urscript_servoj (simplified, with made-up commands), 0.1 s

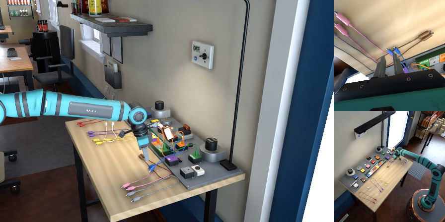R joints 28 10 94 -1 65 9, 713 -350 86, 16 -11 -98, 59 80 1, 20. Camera -128 -1201 802, 70 61 -38, 66 -75 2
servoj([0.4867, 0.1803, 1.6337, -0.0196, 1.1313, 0.1581])
rq_move(208)

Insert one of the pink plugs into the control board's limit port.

servoj([0.5344, 0.2354, 1.5696, 0.0045, 1.3790, 0.0161])
